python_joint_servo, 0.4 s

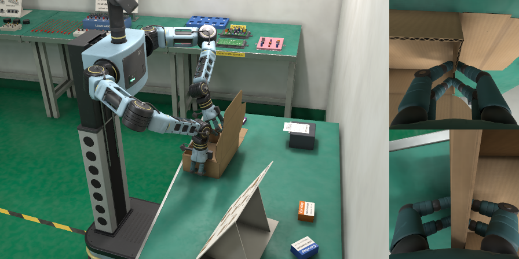R joints 82 33 -115 90 82 -62 -28, 467 -153 8, -1 -2 -100, 2 100 -2, 3, tips 19 -6 106, 19 13 106, -19 12 106, -19 -7 106. L joints 91 31 -120 113 48 -63 8, 473 91 72, 45 -1 -89, 2 100 0, 0, tips 18 7 131, 19 -7 130, -19 -8 132, -19 2 128. Torso joints 754. Base. Camera 1017 -1606 1193, -31 79 -53, 94 35 -2
right.servo_j([1.439, 0.577, -2.005, 1.572, 1.436, -1.089, -0.490])
right.gripper.move(0.003)
right.move_thumb(0.019, -0.006, 0.106)
right.move_index(0.019, 0.013, 0.106)
right.move_middle(-0.019, 0.012, 0.106)
right.move_ring(-0.019, -0.007, 0.106)
left.servo_j([1.597, 0.543, -2.098, 1.978, 0.840, -1.098, 0.135])
left.gripper.move(0.000)
left.move_thumb(0.018, 0.007, 0.131)
left.move_index(0.019, -0.007, 0.130)
left.move_middle(-0.019, -0.008, 0.132)
left.move_ring(-0.019, 0.002, 0.128)
torso.move(0.754)
base.move(0.000, 0.000, 0.000)

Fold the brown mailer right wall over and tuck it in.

right.servo_j([1.408, 0.563, -2.012, 1.540, 1.420, -1.066, -0.501])
right.gripper.move(0.000)
right.move_thumb(0.019, -0.005, 0.105)
right.move_index(0.019, 0.010, 0.104)
right.move_middle(-0.019, 0.009, 0.105)
right.move_ring(-0.019, -0.003, 0.103)
left.servo_j([1.592, 0.539, -2.099, 1.965, 0.845, -1.091, 0.129])
left.move_thumb(0.018, -0.003, 0.127)
left.move_index(0.019, 0.006, 0.124)
left.move_middle(-0.019, 0.008, 0.124)
left.move_ring(-0.019, -0.006, 0.125)
